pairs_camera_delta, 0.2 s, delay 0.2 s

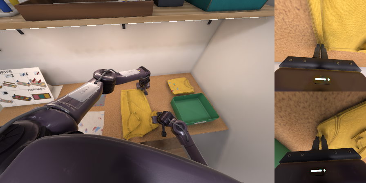R 150 213 703, -4 31 95, -99 9 -7, 7. L 45 -21 874, -3 31 95, -99 10 -7, 3. Base. Camera 712, 0 -59 -81

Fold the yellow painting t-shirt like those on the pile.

R: position x=-5 y=-10 z=-14 rotation rx=+0.0 ry=+0.0 rz=+0.0 grip=+1 | L: position x=-3 y=-5 z=-7 rotation rx=-0.1 ry=-0.2 rz=+0.0 grip=-3 | base forward=+0 left=+0 turn_left=+0.0
